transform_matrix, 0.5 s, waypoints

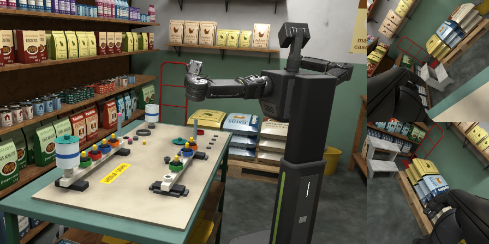R 532 -400 265, 0 0 -100, 98 -21 0, 43, tips 12 12 104, 20 67 105, 6 67 106, -8 33 56, -18 33 50. L 441 357 255, 19 8 -98, -86 50 -12, 58, tips 13 8 104, 13 -88 104, 5 -36 62, -8 -34 55, -18 -33 50. Base. Camera -1179 1155 598, 87 -41 -28, -41 -91 5
right matrix: 0.211 0.977 0.001 0.532 0.977 -0.211 0.001 -0.400 0.001 0.001 -1.000 0.265; gripper: 0.043; thumb: 0.012 0.012 0.104; index: 0.020 0.067 0.105; middle: 0.006 0.067 0.106; ring: -0.008 0.033 0.056; little: -0.018 0.033 0.050
left matrix: -0.479 -0.858 0.187 0.441 -0.862 0.500 0.084 0.357 -0.166 -0.121 -0.979 0.255; gripper: 0.058; thumb: 0.013 0.008 0.104; index: 0.013 -0.088 0.104; middle: 0.005 -0.036 0.062; ring: -0.008 -0.034 0.055; little: -0.018 -0.033 0.050
base: 0.000 0.000 0.000

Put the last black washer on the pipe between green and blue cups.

right matrix: 0.211 0.977 0.002 0.532 0.977 -0.211 0.001 -0.400 0.001 0.002 -1.000 0.265; gripper: 0.042; ring: -0.008 0.034 0.056
left matrix: -0.239 -0.962 0.134 0.442 -0.963 0.252 0.091 0.406 -0.122 -0.107 -0.987 0.229; gripper: 0.037; thumb: 0.013 -0.004 0.096; index: 0.013 -0.075 0.098; middle: 0.006 -0.036 0.062
